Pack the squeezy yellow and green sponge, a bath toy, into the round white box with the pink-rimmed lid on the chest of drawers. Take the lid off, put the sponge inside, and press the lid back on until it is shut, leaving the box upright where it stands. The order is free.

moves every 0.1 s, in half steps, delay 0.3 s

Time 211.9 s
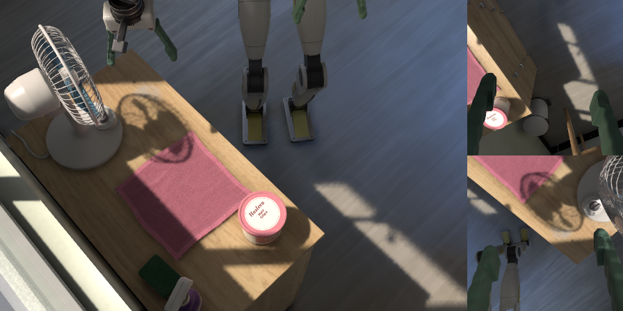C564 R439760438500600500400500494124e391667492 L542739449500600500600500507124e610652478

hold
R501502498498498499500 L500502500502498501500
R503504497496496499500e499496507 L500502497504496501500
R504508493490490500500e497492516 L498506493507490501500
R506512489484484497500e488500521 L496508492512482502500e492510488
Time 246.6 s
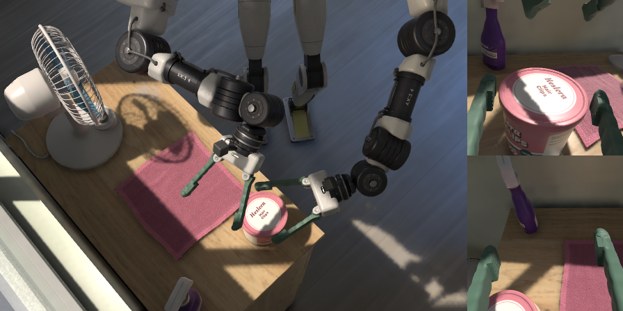C564 R476794358454560435419500558124e436775453 L507816364405519474473500596124e603767455

L532472537502512491500
L524470540503516490500e547474497
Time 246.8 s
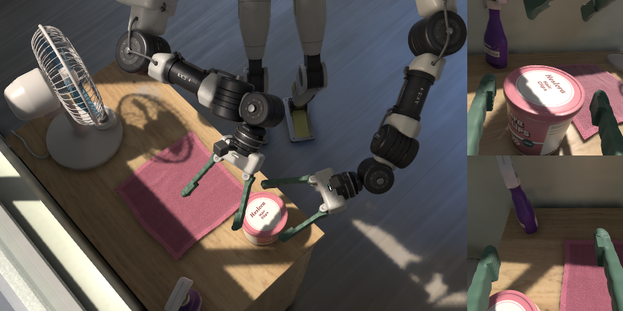C564 R476794358453560435419500558124e436775452 L512814366406519473473500596124e611768455

L516476531502514491500e528478497
L509486520501508496500e517484496
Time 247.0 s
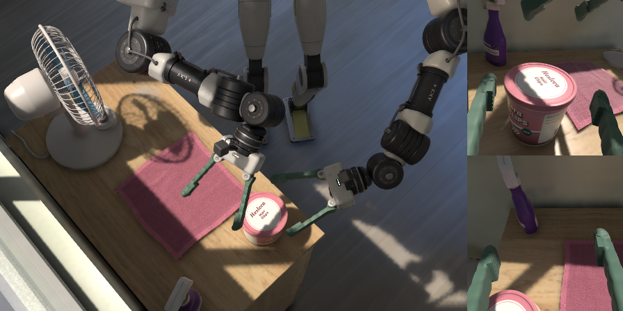C564 R476794358453560435419500558124e436775452 L516812369405521476475500597124e619766456

L504494508501504498500
hold
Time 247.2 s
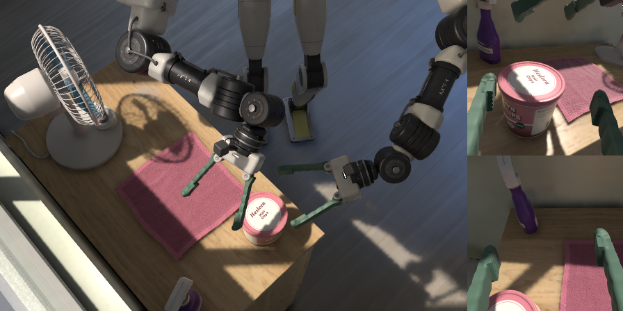C564 R476794358453560435419500558124e436775452 L519809373405525481480500598124e625764456

L499502502
hold
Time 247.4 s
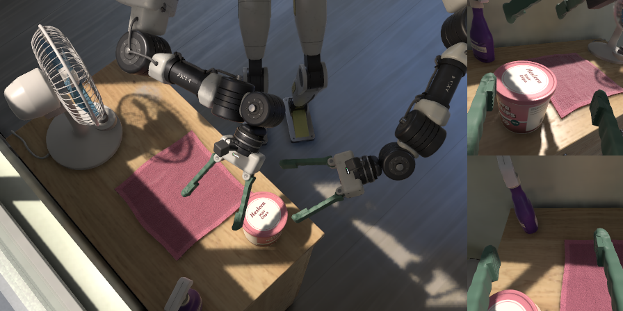C564 R476794358453560435419500558124e436775452 L520807375405527484483500599124e627762456

L502498501
L505496504
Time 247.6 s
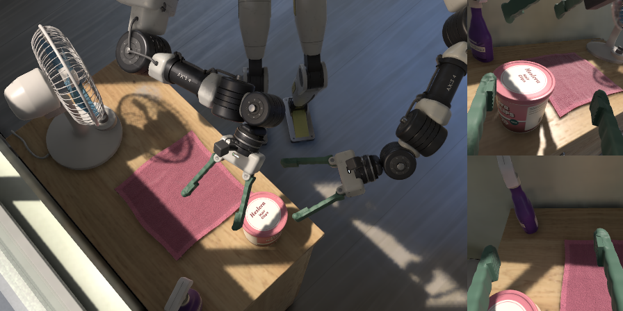C564 R476794358453560435419500558124e436775452 L520807376405528485484500599124e627762456

L509492508
L520488517
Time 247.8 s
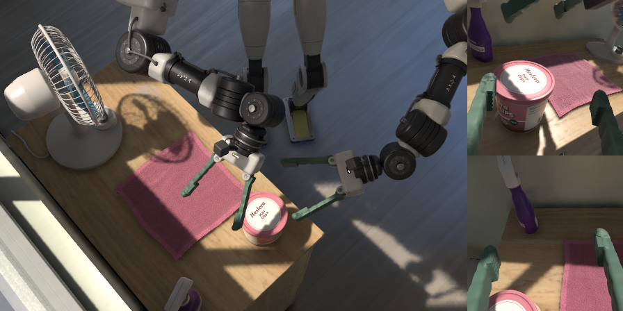C564 R476794358453560435419500558124e436775452 L520807376405528485484500599124e627762455

L529482524
L534478528
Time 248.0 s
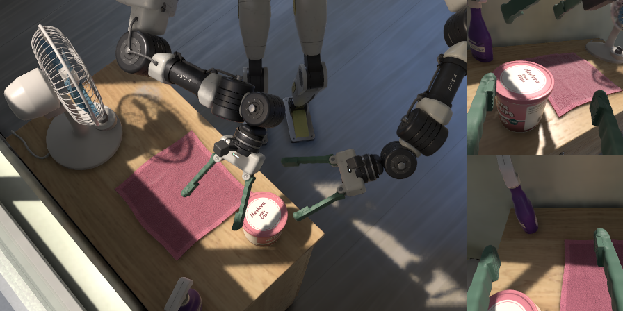C564 R476794358453560435419500558124e436775452 L521806376405528485484500599124e628761456

L531478528
L523486522
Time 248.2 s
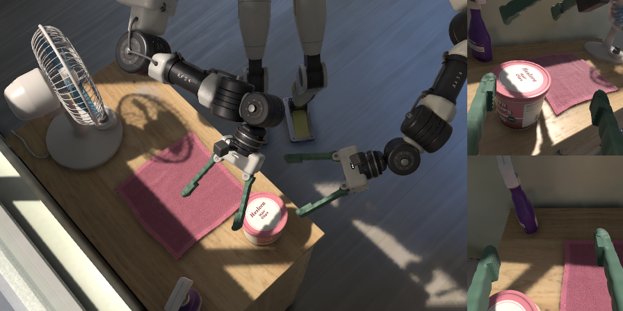C564 R476794358453560435419500558124e436775452 L523805378405528484484500599124e631761457

L513492513
L506496505
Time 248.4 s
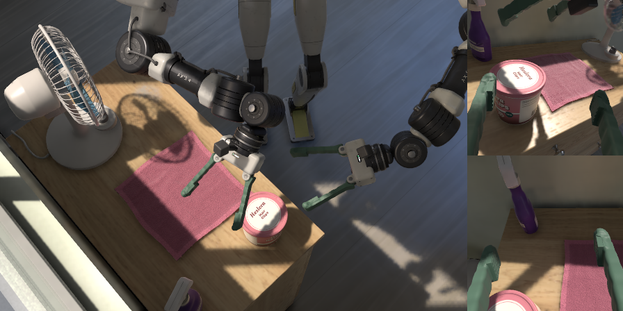C564 R476794358453560435419500558124e436775452 L527802381405528484484500599124e637761459

hold
hold
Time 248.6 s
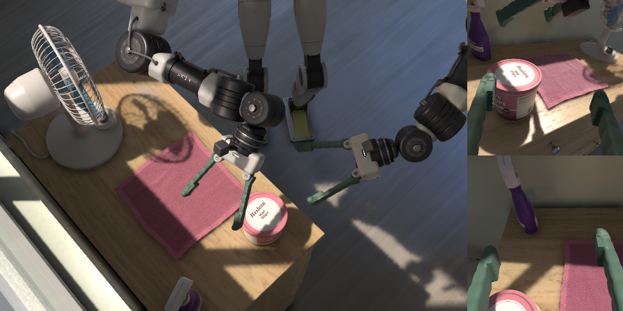C564 R476794358453560435419500558124e436775452 L529801384405528484484500599124e641761461

hold
hold
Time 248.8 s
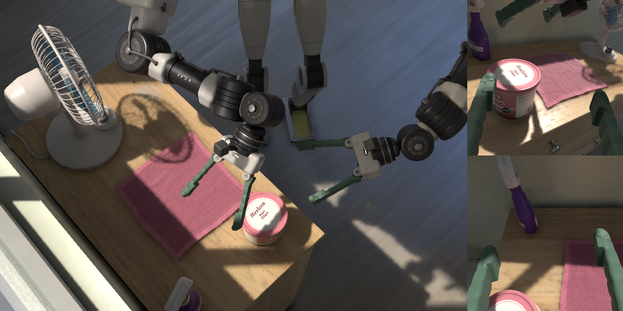C564 R476794358453560435419500558124e436775452 L530801384405528485484500599124e643761461

hold
hold
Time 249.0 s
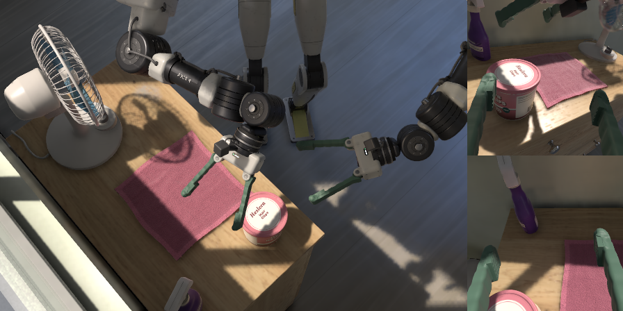C564 R476794358453560435419500558124e436775452 L530801384405528485484500599124e643761461

hold
hold
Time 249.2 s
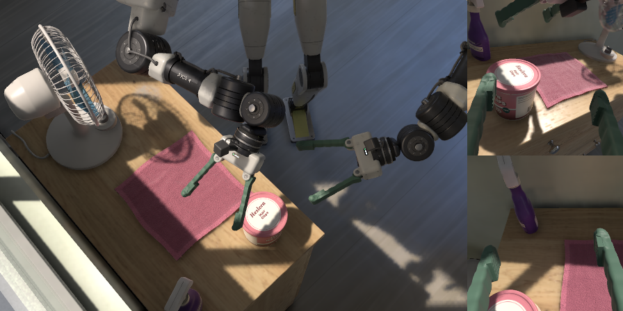C564 R476794358453560435419500558124e436775452 L530801384405528485484500599124e643761461

hold
hold
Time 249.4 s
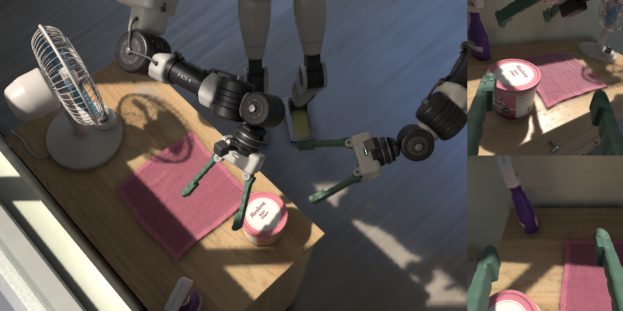C564 R476794358453560435419500558124e436775452 L530801384405528485484500599124e642761461

hold
hold
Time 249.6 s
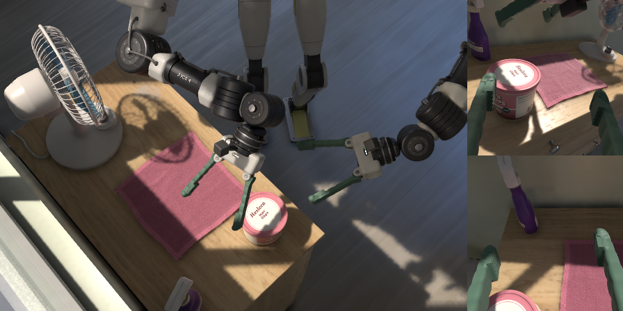C564 R476794358453560435419500558124e436775452 L530801384405528485484500599124e642761461

done
